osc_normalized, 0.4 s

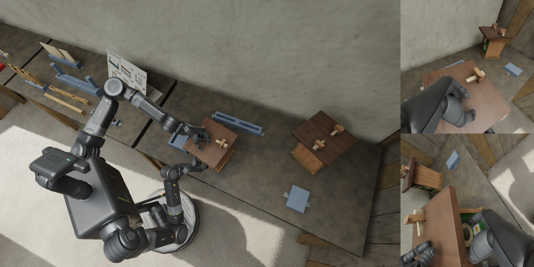R 475 -20 170, 85 49 -20, 23 -67 -70, 53, tips 16 19 124, 23 88 129, 5 86 126, -10 43 56, -22 42 51. L 497 -13 257, -8 -60 -79, -96 -16 23, 17, tips 15 -24 124, 15 -69 125, 6 -43 74, -10 -40 66, -21 -39 60. Base. Camera 353 -436 1251, 15 44 -89, 83 -54 -13

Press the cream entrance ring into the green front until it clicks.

[-0.258, -0.092, -0.002, 0.000, 0.000, 0.000, -0.72, -0.008, -0.109, 0.002, 0.004, 0.092, -0.023, 0.007, 0.043, -0.004, 0.001, -0.016, 0.046, -0.005, -0.007, 0.028, 0.004, -0.021, 0.017, 0.000, 0.000, 0.000, 0.54, 0.000, 0.000, 0.000, 0.000, 0.000, 0.000, 0.000, 0.000, 0.000, 0.000, 0.000, 0.000, 0.000, 0.000, 0.000, 0.000, 0.000, 0.000]
